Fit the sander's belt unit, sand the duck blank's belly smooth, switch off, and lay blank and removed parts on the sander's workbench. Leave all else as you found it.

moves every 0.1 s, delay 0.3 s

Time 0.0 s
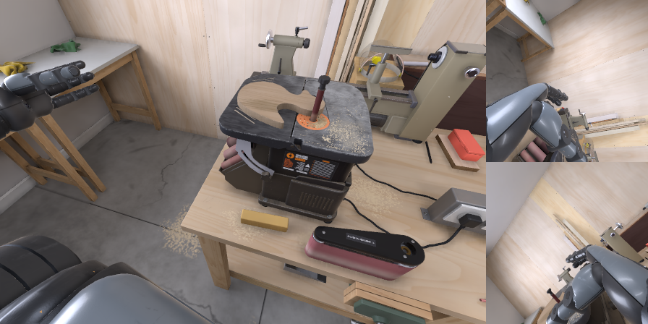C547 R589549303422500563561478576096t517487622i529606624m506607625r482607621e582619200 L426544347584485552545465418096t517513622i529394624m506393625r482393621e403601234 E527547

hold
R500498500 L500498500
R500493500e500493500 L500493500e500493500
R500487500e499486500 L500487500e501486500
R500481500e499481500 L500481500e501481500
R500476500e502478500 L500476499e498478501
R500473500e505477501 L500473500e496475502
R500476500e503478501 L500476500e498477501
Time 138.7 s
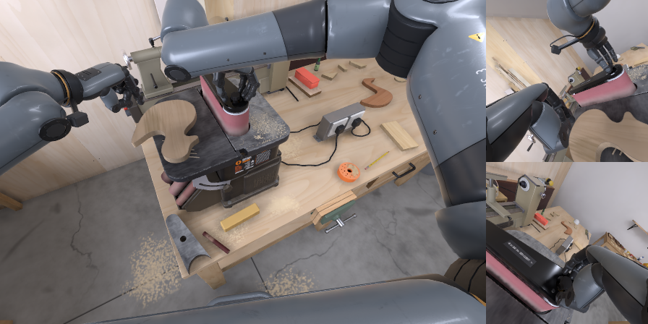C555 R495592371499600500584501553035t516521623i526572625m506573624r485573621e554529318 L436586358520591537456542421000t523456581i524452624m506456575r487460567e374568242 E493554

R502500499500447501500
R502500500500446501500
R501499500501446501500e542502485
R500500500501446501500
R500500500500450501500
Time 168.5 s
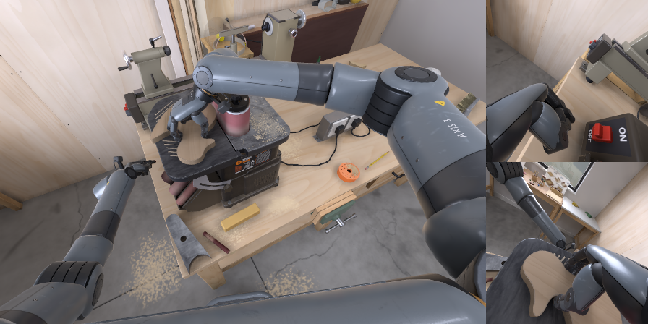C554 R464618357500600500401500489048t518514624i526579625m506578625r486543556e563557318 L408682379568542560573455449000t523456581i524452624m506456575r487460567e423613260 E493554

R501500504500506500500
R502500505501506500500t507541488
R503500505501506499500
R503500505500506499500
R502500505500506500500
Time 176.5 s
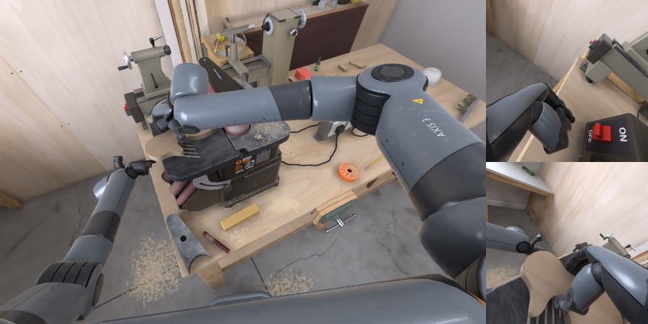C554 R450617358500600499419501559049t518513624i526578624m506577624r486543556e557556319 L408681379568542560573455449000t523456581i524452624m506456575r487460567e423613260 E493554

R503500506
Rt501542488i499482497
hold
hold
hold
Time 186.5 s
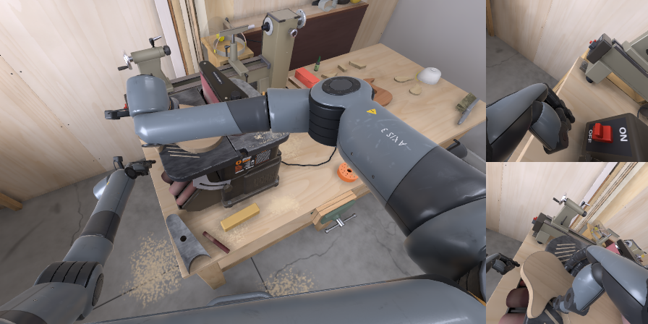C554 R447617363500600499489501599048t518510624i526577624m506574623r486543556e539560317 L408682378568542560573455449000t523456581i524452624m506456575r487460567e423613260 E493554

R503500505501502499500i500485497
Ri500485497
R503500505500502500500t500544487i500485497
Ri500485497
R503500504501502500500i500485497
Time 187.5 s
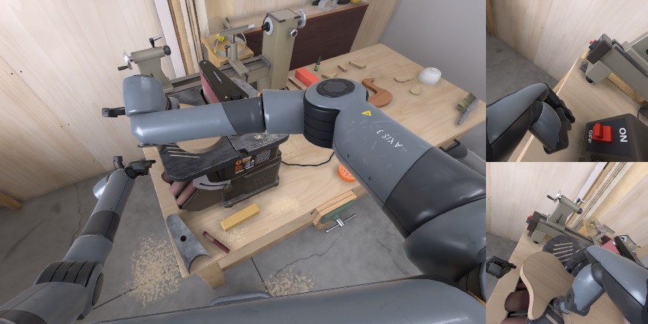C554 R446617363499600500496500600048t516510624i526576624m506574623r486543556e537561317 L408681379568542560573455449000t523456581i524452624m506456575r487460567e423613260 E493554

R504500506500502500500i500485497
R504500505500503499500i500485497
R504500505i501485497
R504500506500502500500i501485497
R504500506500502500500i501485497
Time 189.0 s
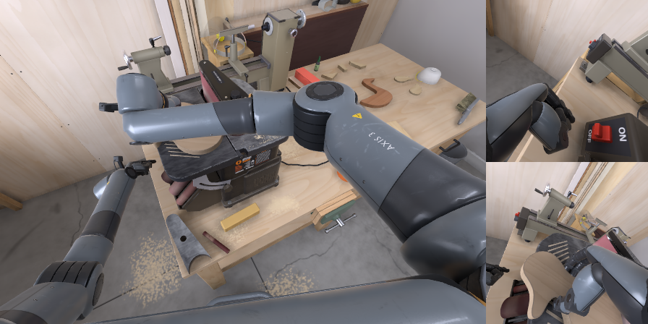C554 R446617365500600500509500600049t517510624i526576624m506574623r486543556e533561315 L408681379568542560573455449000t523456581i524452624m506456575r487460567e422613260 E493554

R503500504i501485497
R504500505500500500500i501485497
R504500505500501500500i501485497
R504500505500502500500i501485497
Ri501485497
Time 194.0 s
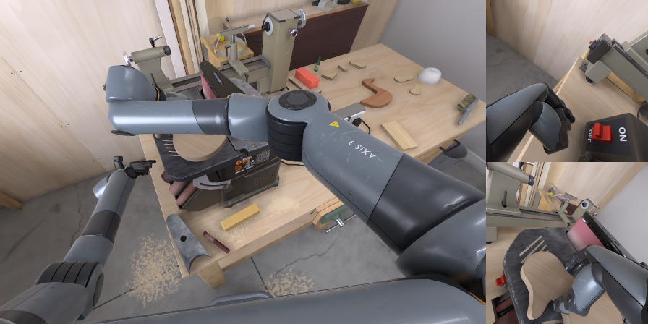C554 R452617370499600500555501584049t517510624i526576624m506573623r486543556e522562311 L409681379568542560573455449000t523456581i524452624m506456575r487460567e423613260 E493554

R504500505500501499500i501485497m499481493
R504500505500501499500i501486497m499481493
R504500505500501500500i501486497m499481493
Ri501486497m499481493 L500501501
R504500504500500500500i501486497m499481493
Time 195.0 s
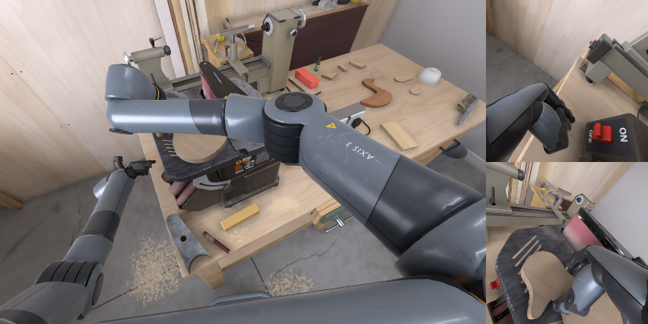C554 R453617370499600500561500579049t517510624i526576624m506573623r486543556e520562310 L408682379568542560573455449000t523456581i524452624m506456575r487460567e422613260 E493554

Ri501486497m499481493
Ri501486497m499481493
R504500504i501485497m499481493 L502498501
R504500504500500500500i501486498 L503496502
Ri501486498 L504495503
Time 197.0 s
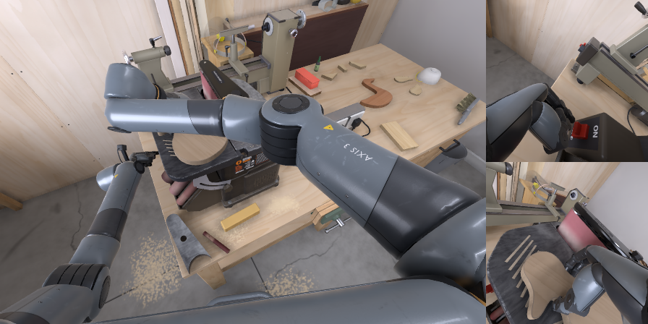C554 R454617370499600500568501574049t516509624i526576624m506573623r486543556e519562309 L414672383568542560573455449000t523456581i524452624m506456575r487460567e426615259 E493554

R505500503500501500500t503545487i501486497m499481493 L508500504
R505500504i501486497m499481493 L506500504
Ri501486497m499482493e501494503
R505500504500501499500i501486498m499482494
Ri501487498m499482494e501493502
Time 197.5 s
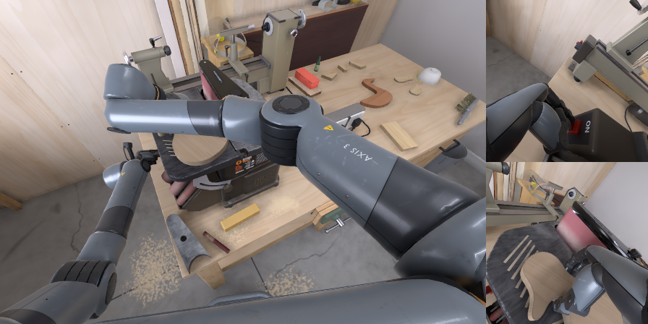C554 R454617369499600500569501572049t516509624i526576624m506573623r486543556e519563309 L418672385568542560573455449000t523456581i524452624m506456575r487460567e428615261 E493554

R505500504500501500500t503546488i501487498m499482494
Ri501486497m499482493
R505500505500501500500i501486497m499481493
Ri501486497m499482493
R505500504501501500500i501487498m499482494 L501500501
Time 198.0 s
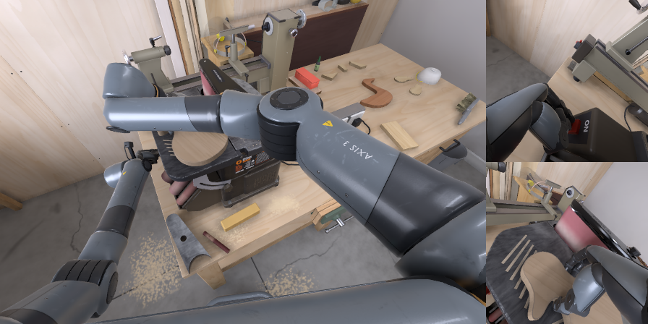C554 R455617369500600500571500571049t516509623i526576624m506573624r486543556e519560310 L419672386568542560573455449000t523456581i524452624m506456575r487460567e429615261 E493554

R505500504501501500500i501487498m499482494
R505500504500501500500i501487498m499482494 L502500501
R505500504500501500500i501486497m499482493e501497501
R505500504500501500500t504546487i501486497m499482493e501494502
R505500504500501500500i501486497m499482493e501493502
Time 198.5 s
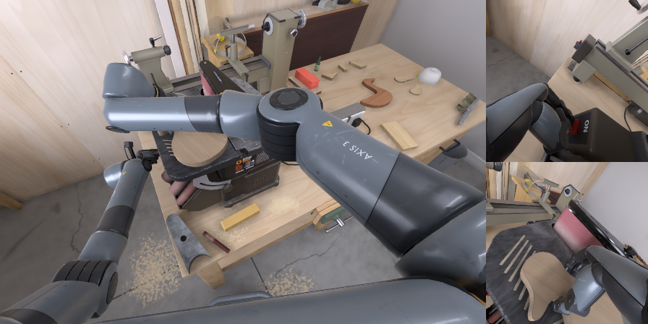C554 R455617369499600500572500569049t516509624i526576624m506573624r486543556e519560310 L419672385568542560573455449000t523456581i524452624m506456575r487460567e429615261 E493554

R504500504500502500500i501487498m499482494e498493501
R505500504t505546488i501487498m499482494e500497501
R505500503500502500500i501487498m499482494
R506500503500502500500i501487497m499482493
R506500503500503500500i501487497m499482493
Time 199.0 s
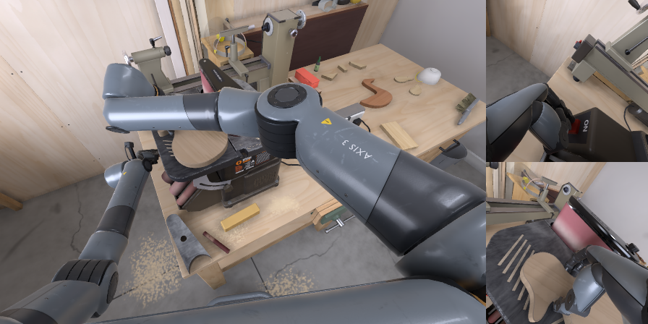C554 R455617368499600500574501567048t515509623i526575624m506573623r486543556e518558310 L419672386568542560573455449000t523456581i524452624m506456575r487460567e429615261 E493554

R506500503t506546487i501487497m499482493
R505500503500502500500i501487498m499482494e501496501
R505500503500502500500i501487498m499482494e499493502
R505500503501503500500i501487498m499482494e500495501
R505500503i501487498m499482494e500495501
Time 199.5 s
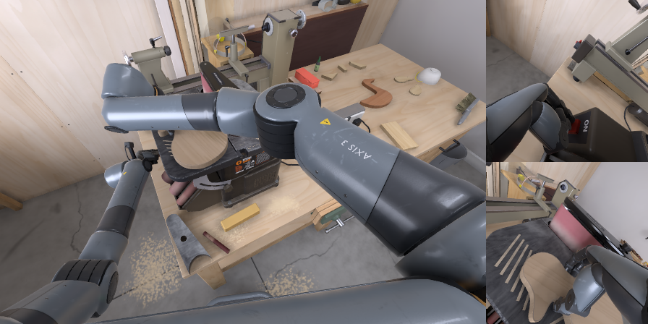C554 R456618368499600500576501565049t515509623i526575624m506573623r486543556e518558309 L419672385568542560573455449000t523456581i524452624m506456575r487460567e429615261 E493554

R505500504500502499500i501486497m499482493e499494500 Le499500500
R505500504500503500500t506546487i501486497m499482493e499494500
R505500504500503500500i501487497m499482493e498496500
R505500504500502500500i501487498m499482494e499495500
R505500504500502500500t507546488i501487498m499482494e499495500
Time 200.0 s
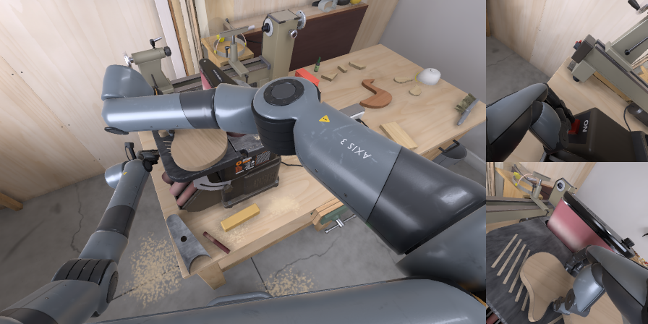C554 R456618367500600500578500562049t515509623i526575624m506573624r486543556e517555309 L419672386568542560573455449000t523456581i524452624m506456575r487460567e428615261 E493554

R505500505500503500500i501487498m499482494e497496499
Ri501487497m499482493e497497499
R504500505501503500500t508546487i501487497m499482493
R504500505501503500500i501487497m499482493
R505500505500503500500i501487498m499482494
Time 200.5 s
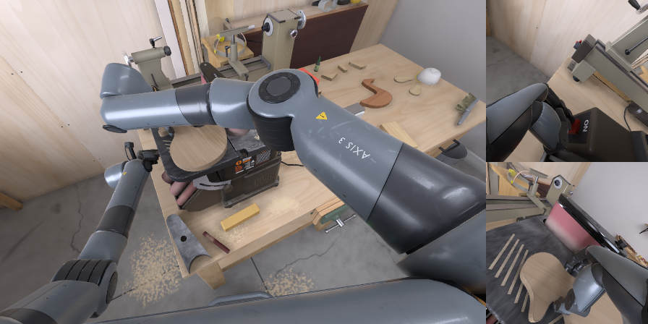C554 R456618367499600500581501559049t515509623i526575624m506573624r486543556e515553309 L419672386568542560573455449000t523456581i524452624m506456575r487460567e428615261 E493554

R505500505500503500500i501487498m499482494
R504500505500503499500i501486498m499483494
R504500505501503499500t504546487i501486497m499483494
R504500506501503500500i501486497m499482493
R504500506500503500500i501486497m499482493
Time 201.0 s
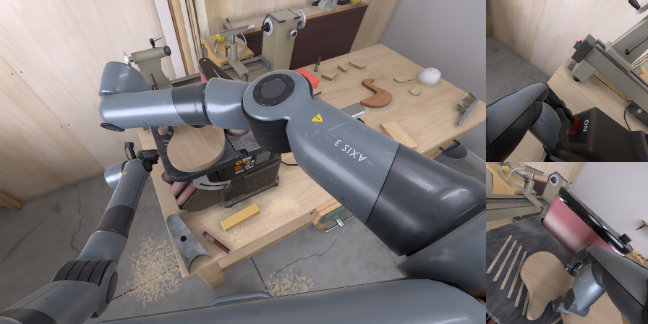C554 R456618367499600500583501556049t518509624i526576624m506572623r486543556e514553308 L419672386568542560573455449000t523456581i524452624m506456575r487460567e428615261 E493554

Ri501486498m499482494
Ri501487498m499482494
Ri501487498m499482494
Ri501486497m499482493
Rt506546487i501486497m499482493
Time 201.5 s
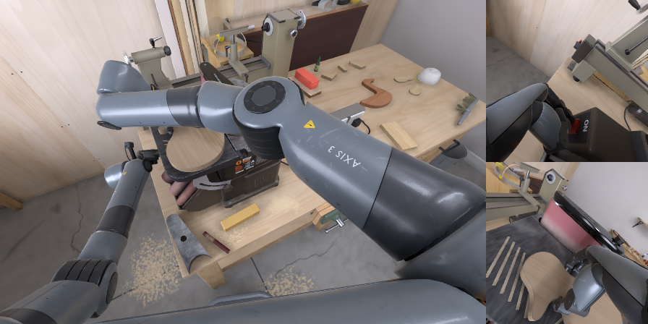C554 R456618367500600500585501552048t516509624i526575624m506573624r486543556e511554306 L419672386568542560573455449000t523456581i524452624m506456575r487460567e428615261 E493554

Ri501486497m499482493
Ri501486497m499482493
Ri501487498m499482494 L501501502
Ri501486498m499482494
Ri501486498m499482494
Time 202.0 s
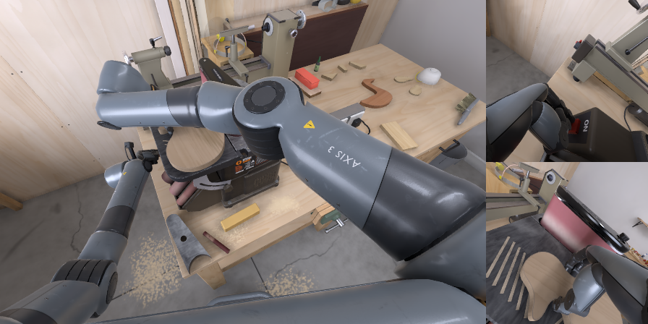C554 R456618367500600500585500552048t516509624i526575624m506573624r486543556e511554306 L419672386568542560573455449000t523456581i524452624m506456575r487460567e428615261 E493554

Ri501486497m499482493
Ri501486497m499482493
Ri501486497m499482493
Ri501486497m499482493
R500500502i501486497m499482493 L502500501
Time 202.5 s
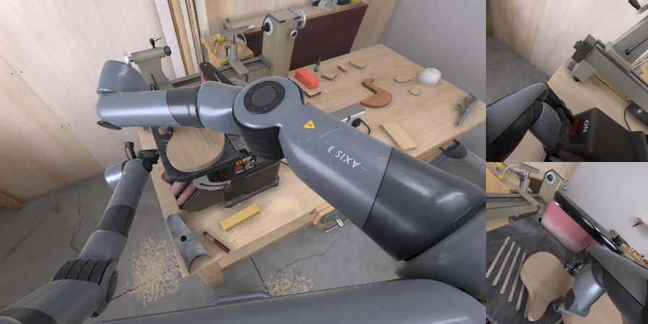C554 R456618367500600500585500552049t516509624i526575625m506573624r486543556e511554306 L419672386568542560573455449000t523456581i524452624m506456575r487460567e428615262 E493554

R491500497501499500500i501486497m499482493
R489500495t507546487i501486497m499481494
Rt506540490i501487498m499482495 L499500500
R497500498t505535492i502489498m499484495
Rt504538491i501486498m499482494
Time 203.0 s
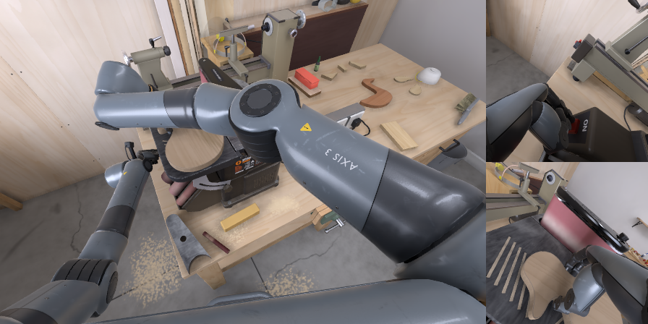C554 R454618367500600500585500553048t517511623i526577624m506574624r486543556e508554304 L419672385568543560573455449000t523456581i524452624m506456575r487460567e428615261 E493554

R499500499t504542488i501483497m499480493 L500500499
Rt504544488i501482497m499479493 L500500500
R500500500i501482497m499478493
Ri501482497m499478493
Rt504543487i501482496m499478492
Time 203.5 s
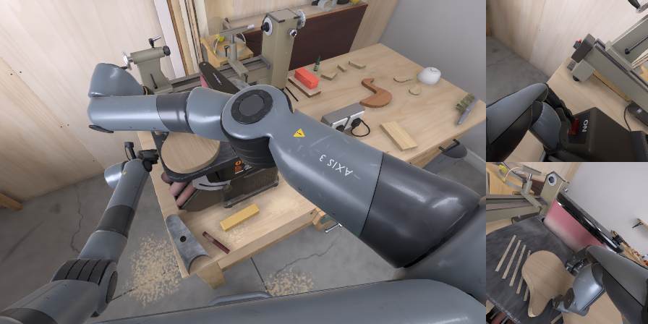C554 R452618366500600501585500553049t518512624i526579624m506575624r486543556e507555302 L419672385568543560573455449000t523456581i524452624m506456575r487460567e428615261 E493554

Ri501482496m499478492 L501500500
Ri501482496m499478492
Ri501482497m499478492 L500503500
Ri501482497m499478492 L499508500
R501500500t504543488i501482497m499478493 L500511500
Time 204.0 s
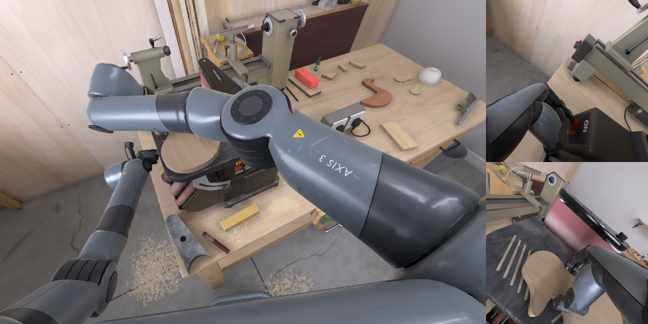C554 R452618366500600501585500553048t518512624i526578624m506575624r486543556e506555302 L419672385568543560573455449000t523456581i524452624m506456575r487460567e428615261 E493554

Rt504543487i501482497m499478492 L500513500
Ri501482497m499478493 L498510498
Rt503543487i501482497m499478492 L493503496
Ri501482497m499478492 L488504491
Ri501482497m499478493 L484507488i500499500
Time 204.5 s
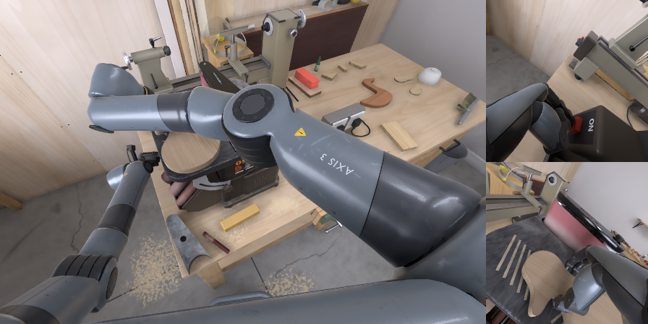C554 R453618366500600501585500553048t518512624i526579624m506575624r486543556e507555303 L419677386568542560573455449000t523456581i523454624m506456575r487460567e428613263 E493554

Ri501482497m499478493 L482509488
Ri501482497m499478493 L481510488500500499500
Ri501482497m499478492 L485508490i500499500
Rt503543488i501482497m499478492 L493503495500500500500
R499500500t503543487i501482497m499478492 L498500498
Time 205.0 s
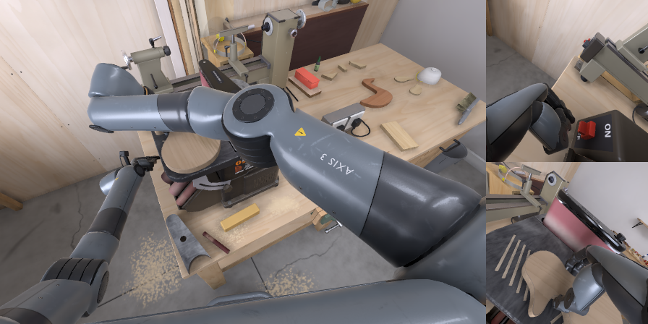C554 R453618366500600501585500553048t518512624i526579624m506575624r486543556e507555303 L412680381568542560573455449000t523456581i523453624m506456575r487460567e424613261 E493554

Ri501482497m499478492
Ri501482497m499478492
Ri501482497m499478492
Ri501482497m499478492
Ri501482497m499478492
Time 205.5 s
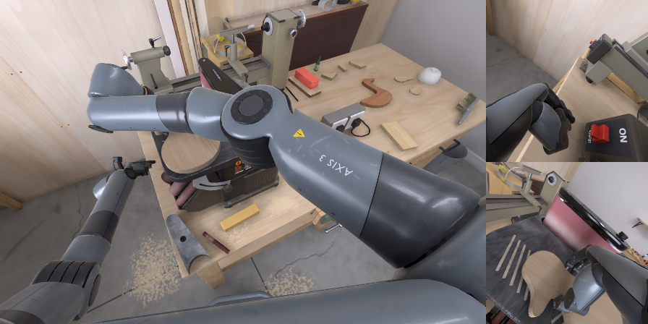C554 R452618366500600501585500553048t517512624i526579624m506575624r486543556e506555302 L408682378568542560573455449000t523456581i523453624m506456575r487460567e421613260 E493554

Ri501482497m499478492
Ri501482497m499478492
Ri501482497m499478492
Ri501482497m499478492
R500499500i501482497m499478492 L500499499
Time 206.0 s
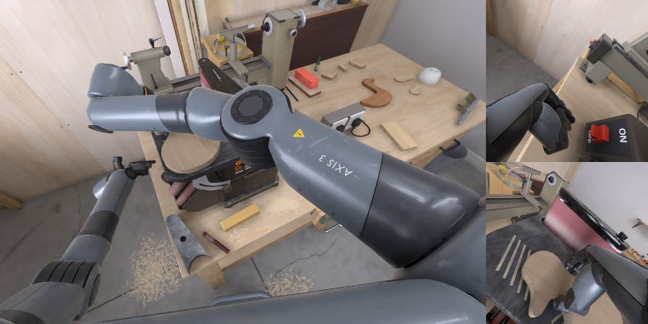C555 R452618365500600501585500553048t517512624i526579624m506575624r486543556e506555302 L408682378568542560573455449000t523456581i523453624m506456575r487460567e421613260 E493554

R501493498498499499500t503543488i501482497m499478492 L497497495
R502485496496498498500i501482497m499478492e502485504 L492495491
R503476492495497497500i501482497m499478492e504478507 L488492486
R504472486494495496500i501482497m499477492e509477509 L486489482e495504488
R504479477495492497500t505543487i501482497m499477491e520478515 L487489483e492501481
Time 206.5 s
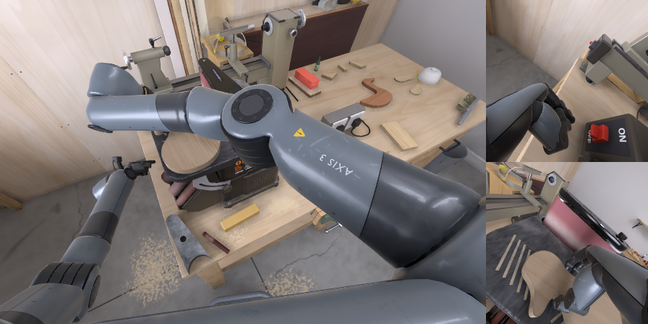C555 R452617365501600500585500553048t517512624i526578624m506576624r486543556e507554302 L407681378568542560573455449000t523456581i523453624m506456575r487460567e421613258 E493554

R504490469498489499500i501482497m499477491e527480518 L491492486e489502482
R504494465499487500500i501482497m499477491e527479516 L491493488
R504495458499485500500i501482497m499477491e522472510 L489491488
R504498447499482499500i501482497m499477491e520475507 L487490484
R505499440499480499500i501482497m499477491e518483506 L487490483
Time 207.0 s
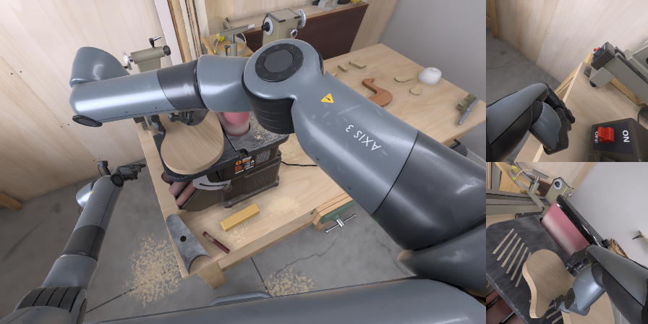C554 R454607355506600493577500563048t516512624i526578624m506576625r486543556e515542309 L401677370568542560573455449000t523456581i523453624m506456575r487460567e417615248 E493554

R504499439500479500500t506543488i501482497m499477491e515487504 L489492486
R515500447499480499500i501482497m499477491e518487504 L493495491
R529500460499481499500i501482497m499477491
R543500483499488499500i501482497m499477491 L501499501
R552500506i501482497m499477491
